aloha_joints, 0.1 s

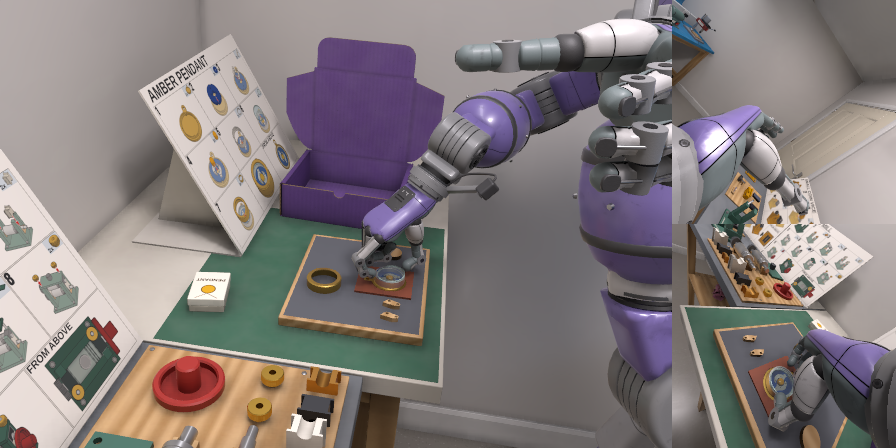R joints 48 47 -56 114 34 -62 34, 444 -122 30, 1 0 -100, 90 43 1, 29, tips 16 16 107, 16 78 108, 7 44 73, -10 40 66. L joints 48 12 -8 139 -56 -98 102, 434 349 458, 93 36 -2, 36 -93 -3, 96, tips 15 12 123, 21 -106 124, 4 -106 125, -13 -107 122. Torso joints 512. Base. Camera 536 660 540, -1 -88 -48, -100 -2 5
[0.846, 0.212, -0.146, 2.429, -0.983, -1.714, 1.777, 1.00, 0.015, 0.012, 0.123, 0.021, -0.106, 0.124, 0.004, -0.106, 0.125, -0.013, -0.107, 0.122, 0.836, 0.817, -0.976, 1.996, 0.588, -1.074, 0.589, 0.30, 0.016, 0.016, 0.107, 0.016, 0.078, 0.108, 0.007, 0.044, 0.073, -0.010, 0.040, 0.066, 0.512, 0.000, 0.000, 0.000]

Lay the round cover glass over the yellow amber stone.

[0.846, 0.212, -0.146, 2.429, -0.983, -1.714, 1.777, 1.00, 0.015, 0.012, 0.123, 0.021, -0.106, 0.124, 0.004, -0.106, 0.125, -0.013, -0.107, 0.122, 0.840, 0.811, -0.977, 1.989, 0.590, -1.075, 0.586, 0.30, 0.015, 0.016, 0.107, 0.016, 0.078, 0.108, 0.007, 0.044, 0.074, -0.010, 0.040, 0.065, 0.512, 0.000, 0.000, 0.000]
